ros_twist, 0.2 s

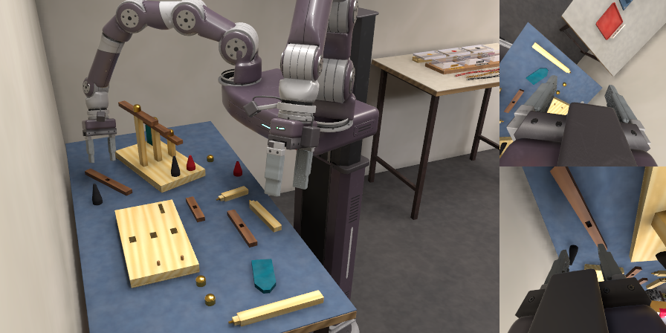R 437 -424 100, 18 33 -93, -98 7 -16, 56. L 349 392 362, 27 20 -94, 89 31 32, 94. Base. Camera 870 1016 845, -50 -72 -48, -82 58 -1

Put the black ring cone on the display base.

right_twist: {linear: {x: 0.032, y: 0.058, z: -0.012}, angular: {x: 0.08, y: 0.10, z: -0.70}}
right_gripper: {position: 0.056}
left_twist: {linear: {x: 0.000, y: 0.000, z: 0.000}, angular: {x: 0.00, y: 0.00, z: 0.00}}
left_gripper: {position: 0.094}
cmd_vel: {linear: {x: 0.000, y: 0.000}, angular: {z: 0.00}}
